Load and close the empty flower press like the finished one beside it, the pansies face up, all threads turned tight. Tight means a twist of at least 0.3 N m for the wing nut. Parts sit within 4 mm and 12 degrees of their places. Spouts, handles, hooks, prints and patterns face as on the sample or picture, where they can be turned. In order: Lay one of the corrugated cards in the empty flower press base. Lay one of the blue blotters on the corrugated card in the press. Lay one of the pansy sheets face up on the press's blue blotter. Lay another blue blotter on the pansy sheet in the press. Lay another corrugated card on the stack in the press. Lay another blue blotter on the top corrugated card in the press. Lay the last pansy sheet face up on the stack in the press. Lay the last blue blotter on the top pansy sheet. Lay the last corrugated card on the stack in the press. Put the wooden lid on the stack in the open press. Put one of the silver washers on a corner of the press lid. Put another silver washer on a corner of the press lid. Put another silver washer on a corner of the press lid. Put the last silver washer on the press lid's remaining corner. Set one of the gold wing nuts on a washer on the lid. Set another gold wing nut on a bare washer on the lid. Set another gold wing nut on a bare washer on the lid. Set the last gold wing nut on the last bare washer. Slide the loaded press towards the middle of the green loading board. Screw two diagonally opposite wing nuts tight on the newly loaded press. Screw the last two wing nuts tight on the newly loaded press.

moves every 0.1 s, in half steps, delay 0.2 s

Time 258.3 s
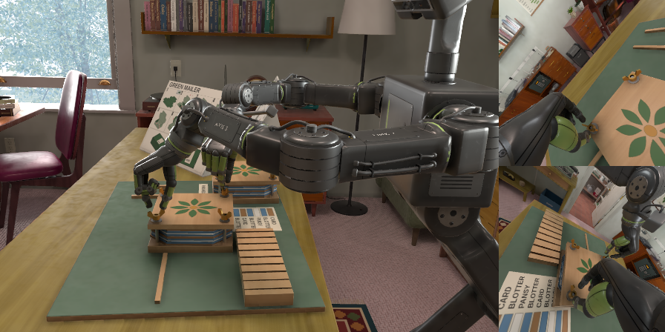C518 R487600518495600501482500402007t515531625i515562625m506544574r490540566l478539559e536557602 L452599479499600495600501497007t515469624i515437626m506456575r490460566l478461560e525554419

R507500504494394524500 L504500497518394505500
R504498505488388523500e472516454 L505498498517390511500
R502500505485386521500 L507500499513388514500
R499498506479384519500 L509500500510384516500
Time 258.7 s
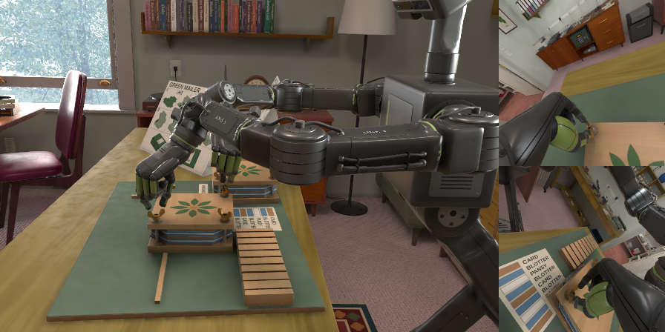C518 R488600518482598490548500412007t515531625i515562625m506544574r490540566l478539559e533560597 L452599479495600506580500560007t515469624i515437626m506456575r490460566l478461560e522555428

R499500506480396512500 L508500502508398515500
R501500503489440508500 L506500501504442509500
L505500498501482503500
R504498497502498501500
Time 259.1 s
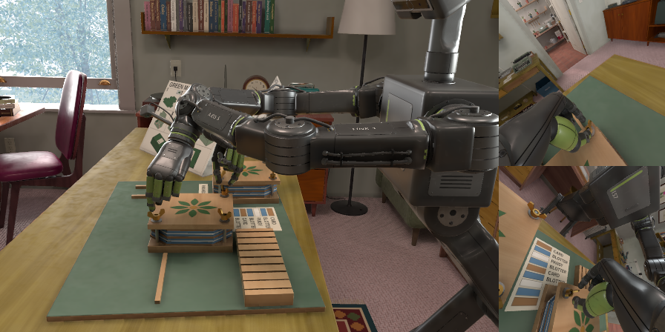C518 R487600519490592463596499472007t515531625i515562626m506544574r490540566l478539559e526562583 L452599479479598503515500599007t515469624i515437626m506456575r490460566l478461560e521557449

Re495492493
L503498499500500500500
R500498500
R500504500 L501502498e501494503
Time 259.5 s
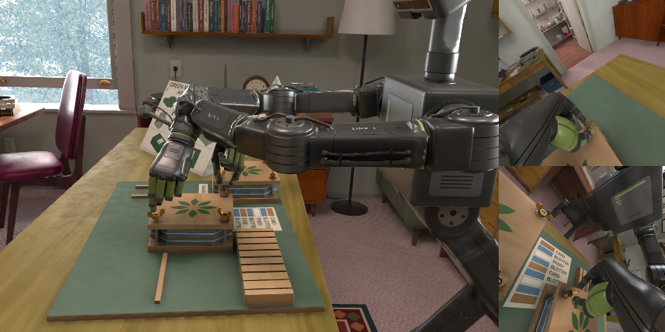C518 R488600518490592463596500474007t515531625i515562625m506544574r490540566l478539559e526562583 L452599479479598503514500599007t515469624i515437626m506456575r490460566l478461560e521557449

R500518500500502500500 L502518496500502500500
R500528500503516499500 L500526496499516497500
R502518496512552495500 L500518496496558489500
R504502493518586491500e525496553 L497502496495596484500
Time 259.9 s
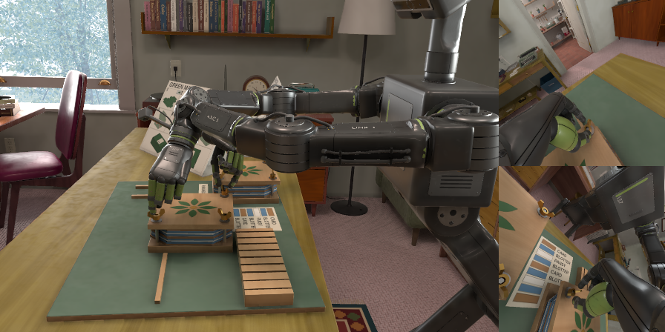C518 R487603519489592463596500471008t515531625i515562625m506544574r490540566l478539559e526562583 L452602479479598503516500599007t515469624i515437626m506456575r490460566l478461560e521557449

R507496490518600487500 L500498496490612484500e506492404
R505496491515604483500 L500496500487616486500
R499498493512602481500 L499498502483614489500
R498498495506602479500i500501500 L499498502483612494500i500501499e514494437
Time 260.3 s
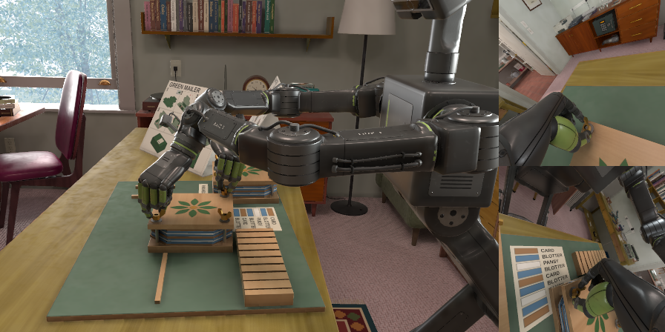C518 R487605519481597485561500421008t515530625i515562626m506544574r490540566l478539559e531562593 L452604479494600506576501565008t516469624i515437626m506456575r490460566l478461560e522557433

R498498495503602477500 L503498504481612497500
R497498496498598477500e515476523 L504498502482610500500
R498498499495594479500 L505498503485604503500t498499500
R499496502491590482500 L506498501487598509500e512496468
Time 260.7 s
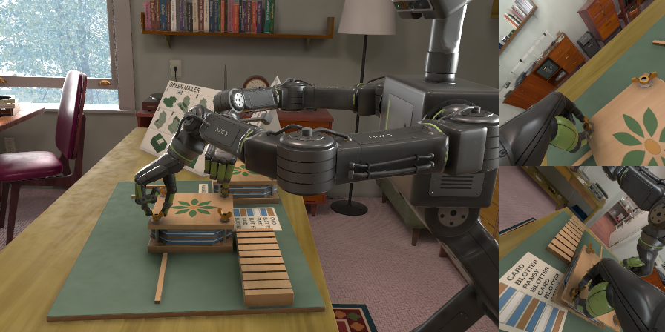C518 R487605518495600501482500402008t515530625i515563625m506544574r490540566l478539559e536558601 L452604479498600491597500478008t516469624i515436625m506456575r490460566l478461560e525556417

R499498502489584486500 L506498501488592510500t500496499i501504499m500500499
R501498503487580486500e509514509 L505496498489588512500t501491498i502509498m500500497r500500497l500500498
R501498503486576488500e507544504 L505498498493586514500t501490497i502511497l501500497
R501500503485578490500e505562496 L506498496495586515500t500493498i501509497m500500497r500500497
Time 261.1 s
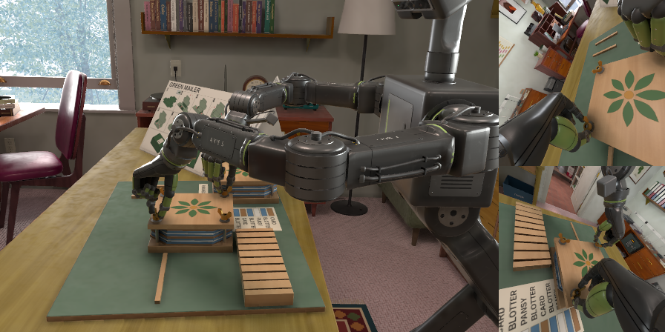C518 R487604518506600493428499431008t514530625i515563626m506544574r490540566l478539559e539556605 L452604479484598487561500421004t516466624i516438625m506456574r490460565l478461559e527557412

R503498504484578492500i500499500 L506498496495586515500t499498500i500505499m500500497r500500497l501499497
R504498502483578494500t501501500i499499500 L507498495497586514500t499503501i500501500m500500497r500500497
R505500503483578498500 L505500494501588516500t499504501i500498501m500500497l500500498
R505500503482582500500 L504500493503590517500t499505501r500499499l500500499
